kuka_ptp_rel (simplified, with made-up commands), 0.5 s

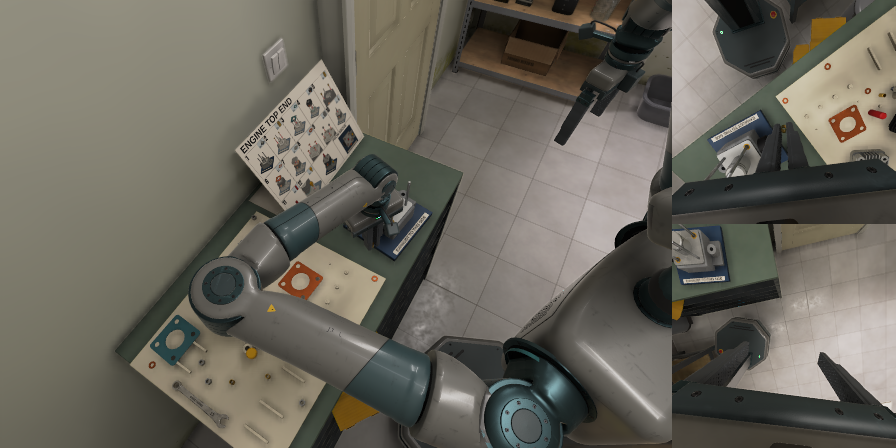R joints 159 -16 130 133 35 50 109, 353 -400 327, 0 0 -100, 0 -100 0, 128. L joints 99 33 -97 121 -85 84 -100, 494 111 161, 0 0 -100, 14 99 0, 10. Torso joints 742. Base. Camera 168 412 988, 44 -27 -86, -62 -78 -6

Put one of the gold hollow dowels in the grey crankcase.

L: PTP_REL {A1 2.63, A2 -11.65, A3 4.20, A4 -13.52, A5 5.02, A6 3.62, A7 -6.77}
L: GRIP(0.1)
